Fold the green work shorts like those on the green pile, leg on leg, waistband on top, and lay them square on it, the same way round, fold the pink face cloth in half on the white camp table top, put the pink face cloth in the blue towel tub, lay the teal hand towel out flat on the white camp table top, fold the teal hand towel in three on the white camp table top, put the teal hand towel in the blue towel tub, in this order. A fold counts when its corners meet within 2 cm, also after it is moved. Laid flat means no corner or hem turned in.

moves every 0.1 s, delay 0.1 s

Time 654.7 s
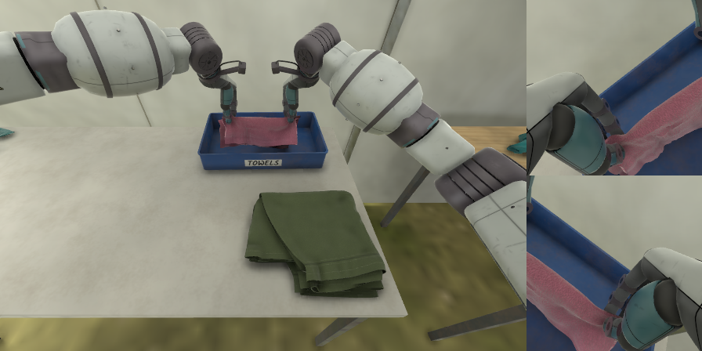C547 R519594412501599490489510599000t524551651i531572655m506570654e599574315 L467593412500600490490490401003t522452652i531427654m505429654e379527314 E500546

R502482483501500500500 L499483483502500500500e488491491
R502483483502500500500 L499483483
R502485482 L500485482501500500500
R501489481 L500490481
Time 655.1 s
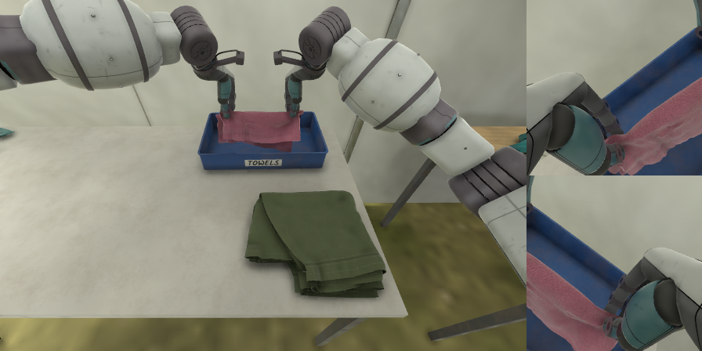C547 R519586405500600494489507599000t524551651i531573655m506570654e603572313 L467585405500600493490493401003t522452652i531427654m505429654e374522310 E500546

R502490481500500500500 L500492481
R502493482 L499493483500500500500
R501495484 L499494484
R501497490 L499497490
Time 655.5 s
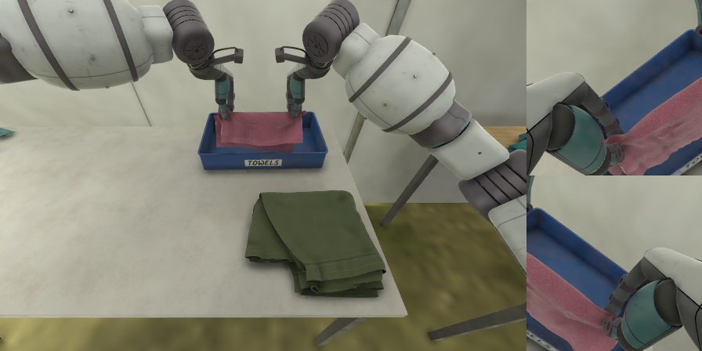C547 R520582397500600494489506599000t524551651i531573655m506570654e607572311 L467582397500600495490495401003t522452652i531427654m505429654e370521307 E500546

L499499496
hold
hold
hold
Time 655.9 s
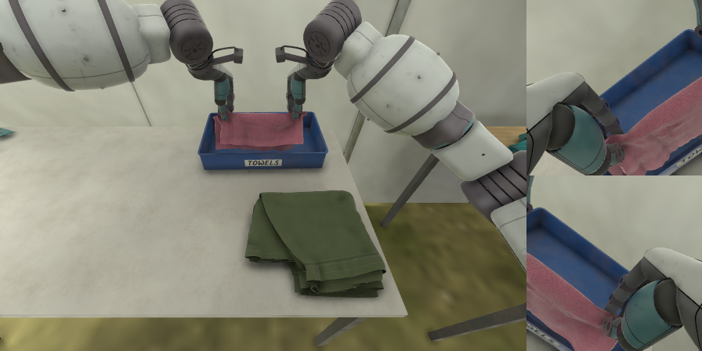C547 R520581395500600494489506599000t524551651i531573655m506570654e608572310 L467581395500600494490494401003t522452652i531427654m505429654e368520306 E500546

hold
hold
hold
hold
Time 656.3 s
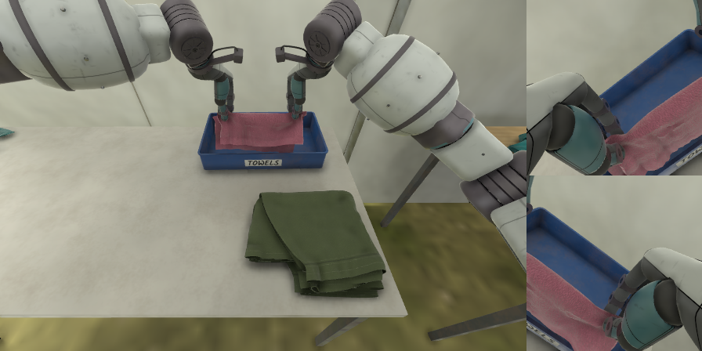C547 R520581395500600494489506599000t524551651i531573655m506570654e608572310 L467581395500600494490494401003t522452652i531427654m505429654e368520306 E500546

hold
hold
hold
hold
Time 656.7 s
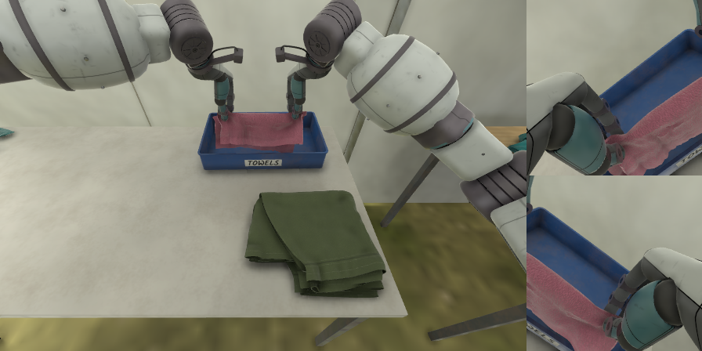C547 R520581395500600494489506599000t524551651i531573655m506570654e608572310 L467581395500600494490494401003t522452652i531427654m505429654e368520306 E500546

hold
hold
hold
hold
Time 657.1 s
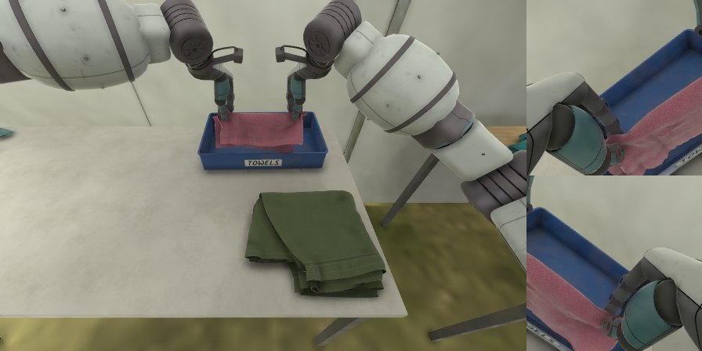C547 R520581395500600494489506599000t524551651i531573655m506570654e608572310 L467581395500600494490494401003t522452652i531427654m505429654e368520306 E500546

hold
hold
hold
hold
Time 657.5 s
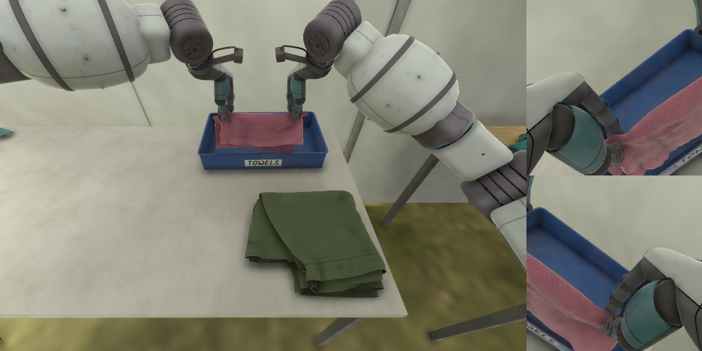C547 R520581395500600494489506599000t524551651i531573655m506570654e608572310 L467581395500600494490494401003t522452652i531427654m505429654e368520306 E500546

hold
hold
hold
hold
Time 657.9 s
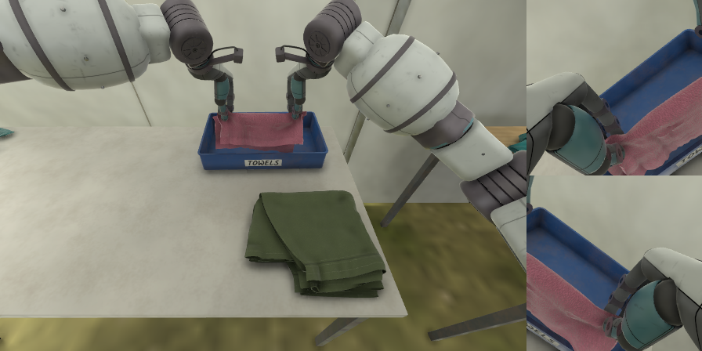C547 R520581395500600494489506599000t524551651i531573655m506570654e608572310 L467581395500600494490494401003t522452652i531427654m505429654e368520306 E500546

R500501504 L499500504
R500501507501500500500 L500500508e502497501
R500501510 L500501511
R500501512 L500501513
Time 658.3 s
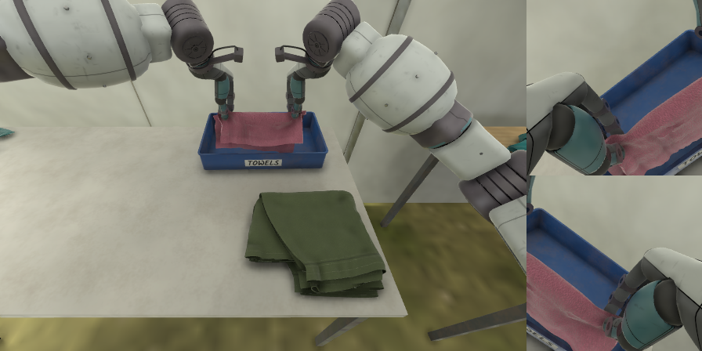C547 R520581397500600494489506599000t524551651i531573655m506570654e607572311 L468581397500600494490494401003t522452652i531427654m505429654e369520307 E500546

R499501514 L500501514
R499500514 L500500514
R499500513 L500500514
R499500512501501500500 L501501513501500499500
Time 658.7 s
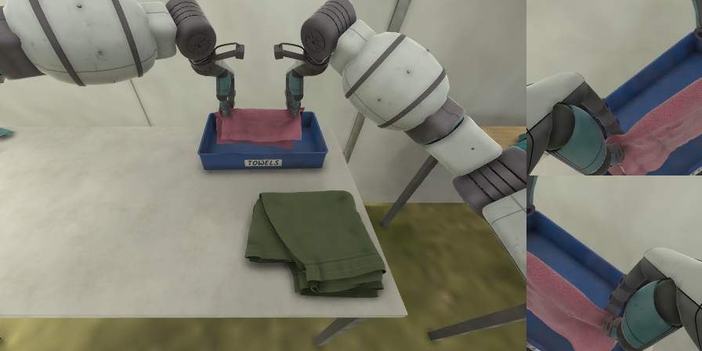C547 R519581402500600494489506599000t524551651i531573655m506570654e605571312 L468581403499600494490494401003t522452652i531427654m505429654e372520309 E500546

R499500511 L501501511
R499500509 L500500508
L500500505
hold
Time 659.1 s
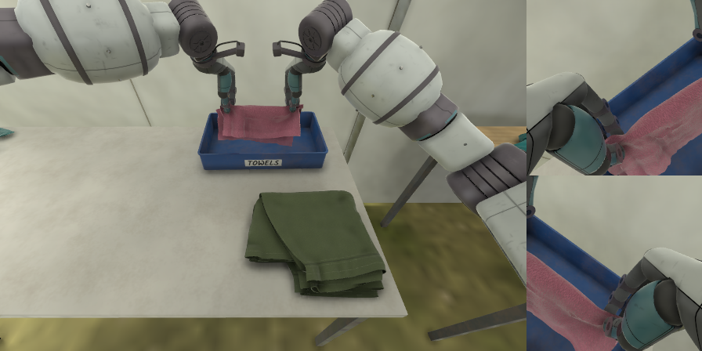C547 R519581407500600495490505599000t524551651i531572655m506570654e602570314 L468581407500600494490494401003t522452652i531427654m505429654e374521310 E500546

hold
R500500500
hold
hold
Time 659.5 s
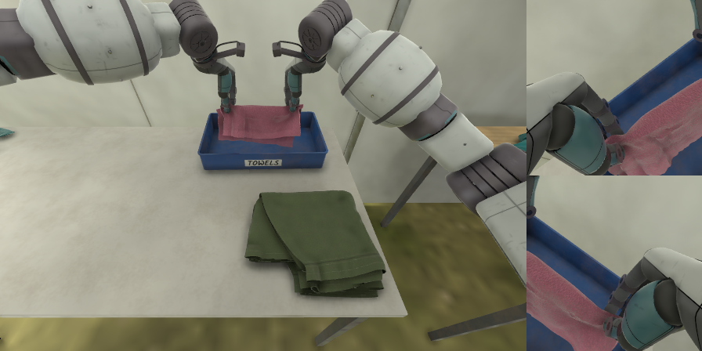C547 R519581407500600495490505599000t524551651i531572655m506570654e602571314 L468581407500600495490495401003t522452652i531428654m505429654e374522311 E500546

hold
hold
hold
hold
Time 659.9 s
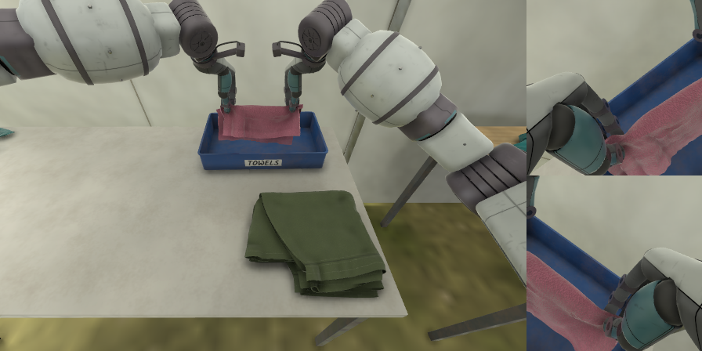C547 R519581407500600495490505599000t524551651i531572655m506570654e602570314 L468582407500600495490495401003t522452652i531428654m505429654e374522311 E500546

hold
hold
hold
hold
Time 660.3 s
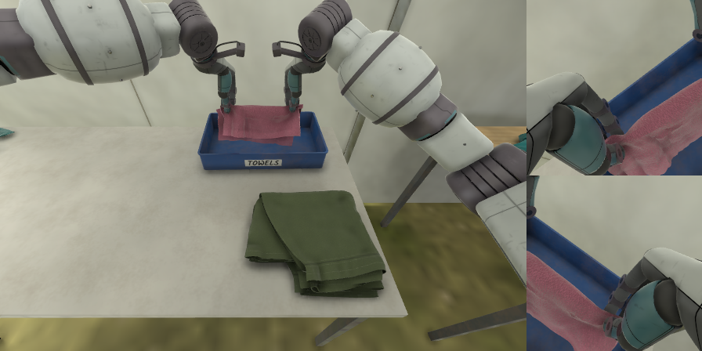C547 R519581407500600495490505599000t524551651i531572655m506570654e602570314 L468582407500600495490495401003t522452652i531428654m505429654e374522311 E500546

hold
hold
hold
hold
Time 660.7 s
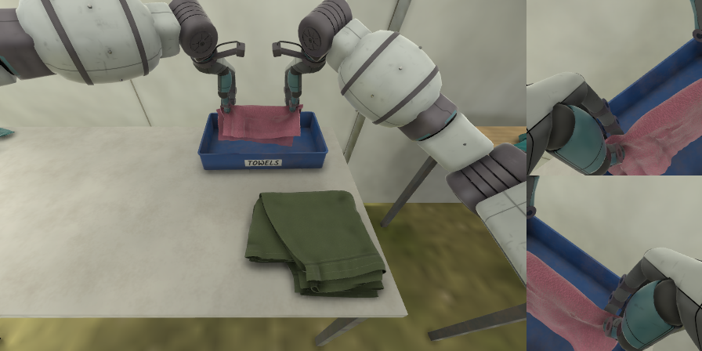C547 R519581407500600495490505599000t524551651i531572655m506570654e602570314 L468581407500600495490495401003t522452652i531428654m505429654e374522311 E500546

hold
hold
hold
hold
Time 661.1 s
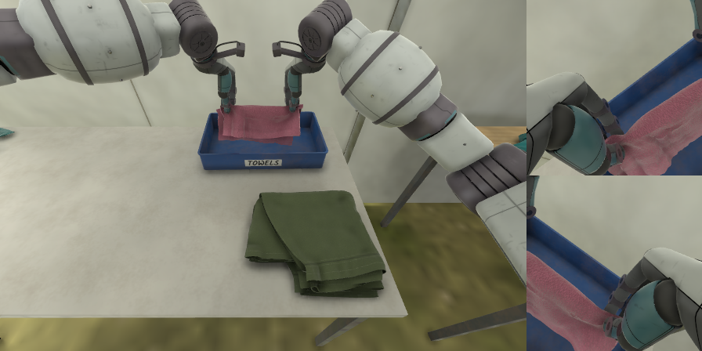C547 R519581407500600495490505599000t524551651i531572655m506570654e602570314 L468582407500600495490495401003t522452652i531428654m505429654e374522311 E500546

R500503499 L500503499
R500507497500500499500 L500506498e498498499
R500509496e503501499 L499509497
R500509497499499499500 L500508497500500499500
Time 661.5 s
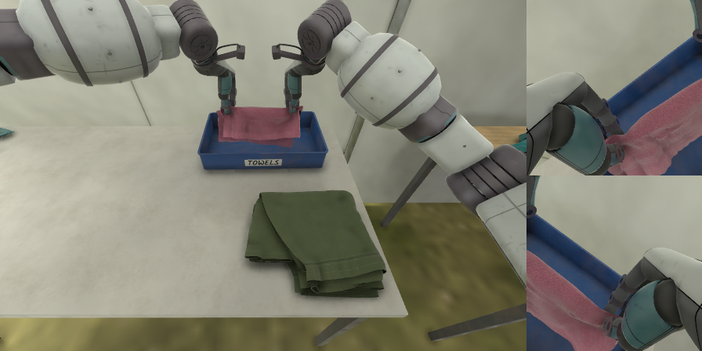C547 R519583406501600495490505599000t524551651i531572655m506570654e602571314 L468583406500600495490495401003t522452652i531428654m505429654e374521310 E500546

R500508498499499499500 L500509497
R499512497499500498500 L499512497499500499500
R499513498500500498500 L499514498499500499500
R499513499500500498500 L500513498
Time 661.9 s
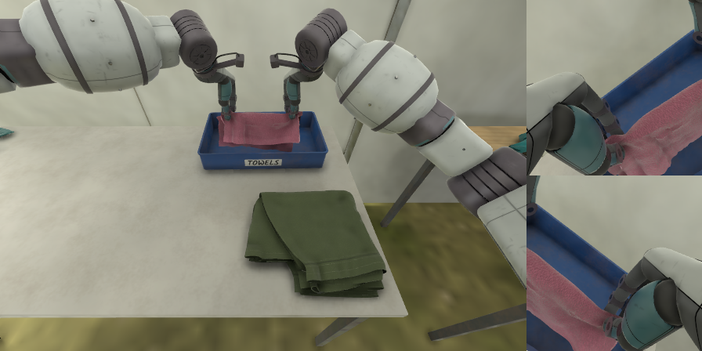C547 R519587405503600494490507599000t524551651i531572655m506570654e603572313 L468587405502600494490494401003t522452652i531428654m505429654e373523310 E500546

R500514499499500498500 L500514498500500499500
R500515500 L500514498500500498500
R500516501499499499500 L500515498
R499515503498499499500 L500515499499500499500
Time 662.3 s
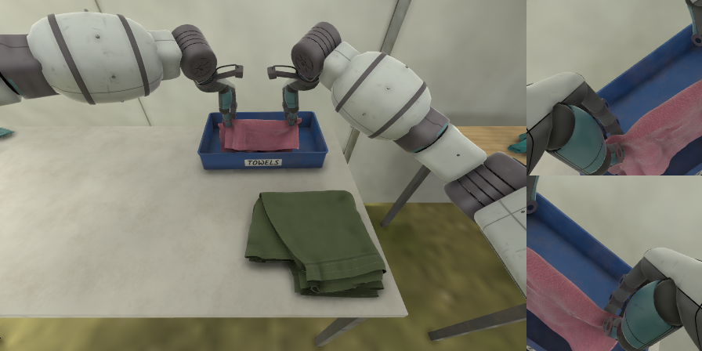C547 R519595404506600492489508599000t524551651i531572655m506570654e602575312 L468594404504600494489494401003t522452652i531428654m505429654e372527310 E500546

R499511506498499500500 L500517500499500499500
R500508510498498500500 L500517501499500499500e502506502
R501505514497498500500 L500515502499499499500e501504501
R500504516497498500500 L500512503498499499500e504504503
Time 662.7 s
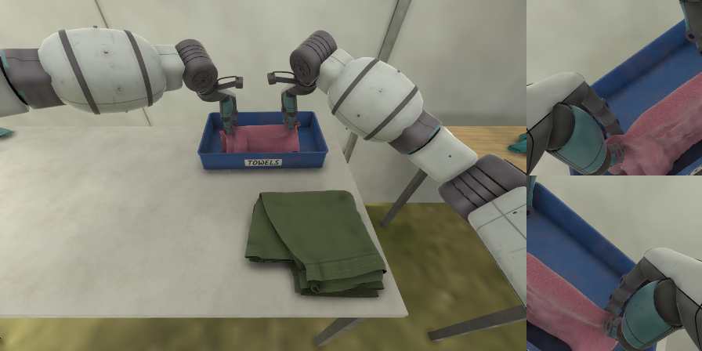C547 R518598407506599489487511599000t524551651i531572655m506570654e601576313 L468600404505600492489492401003t522452652i531428654m505429654e372530310 E500546

R499505517497498500500 L499510508497499500500
R499505516498498501500 L499506513497498500500
R500507515498499501500 L500506516497498500500
R501506514498499501500 L500505517497498500500
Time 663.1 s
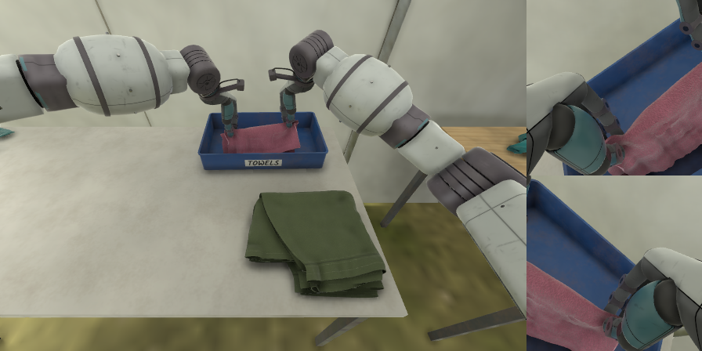C547 R518601414506599485484516598000t524551651i531572655m506570654e596574316 L468605408506599488492488401003t522452652i531428654m505429654e375532312 E500546

R501506513498498501500 L500505515496498501500
R500506512498498501500m500494497 L499505514496497502500
R499505512498499501500 L500504512497498502500
R500505511498499501500 L499504511498498501500
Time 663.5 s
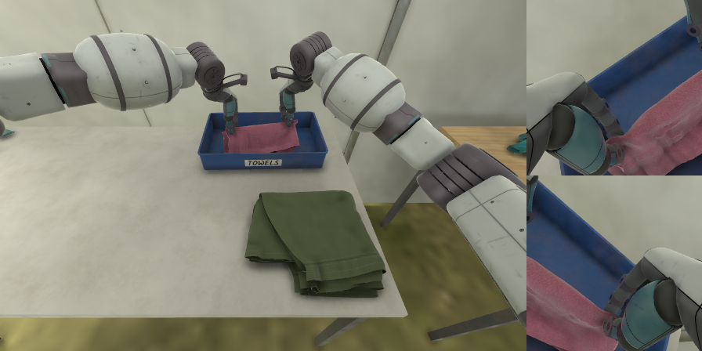C547 R518604420504598481482520596000t524551651i531572654m506570654e590573319 L468607415504598482496482402003t522452652i531428654m505429654e383534317 E500546

R500505510498498501500 L500504510498498501500e512498507
R500505509499498501500e495496504 L500503508498498501500
R501505508499499501500 L500502507498498502500
R501503507499499501500 L500502506
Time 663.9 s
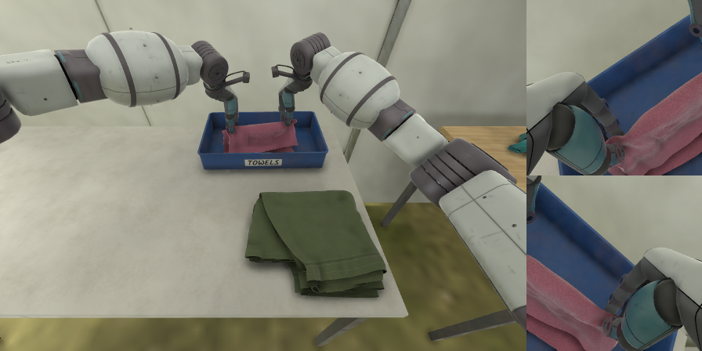C547 R518605424504598479480522595000t524551651i531572654m506570654e588572320 L468608418504598479498479402003t522452652i531428654m505429654e386533319 E500546

L500502503499499501500
R500501501
hold
hold
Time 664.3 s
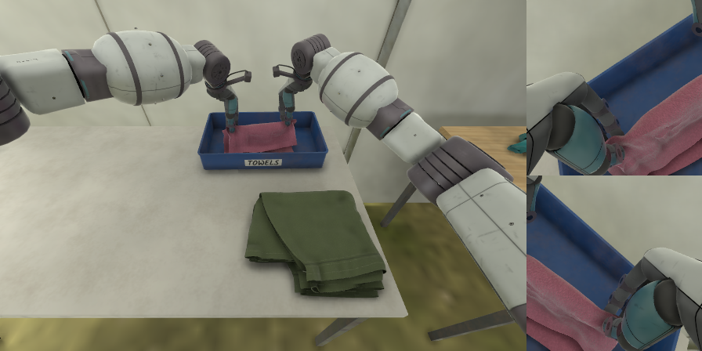C547 R518606425503597478479523595000t524551651i531572654m506570654e586571320 L468609419503597477500477403003t522452652i531428654m505429654e389533320 E500546

hold
hold
hold
hold
R499500498 L499499499
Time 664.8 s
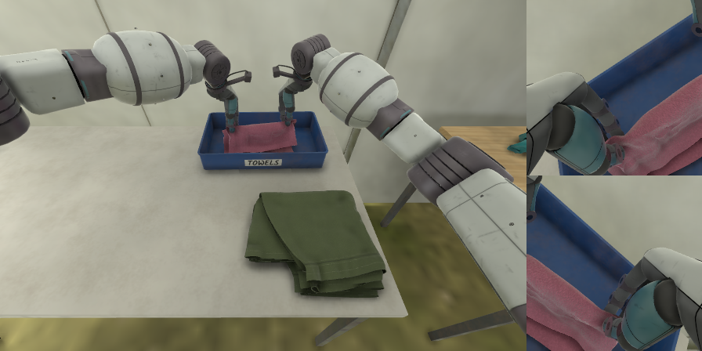C547 R518606425503597478479522595000t524551651i531572654m506570654e586571320 L468609419503597478500478403003t522452652i531428654m505429654e389533320 E500546

R498501495500501501500 L498498497
R497502493 L496498496500501501500
R497503493500501501500 L496498495
R496504492500501501500 L496498495500501501500
